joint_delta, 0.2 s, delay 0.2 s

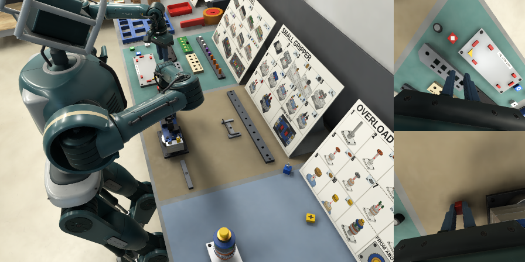R joints 90 -19 -111 79 -85 70 96, 321 174 18, 0 0 -100, 3 -100 0, 15. L joints 116 91 -119 113 -92 87 -127, 350 447 109, 0 0 -100, -53 85 0, 20. Torso joints 410. Base. Camera 200 -889 938, 14 71 -69, 96 -26 -7

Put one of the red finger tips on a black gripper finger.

R546514546526530537503485 B500500500
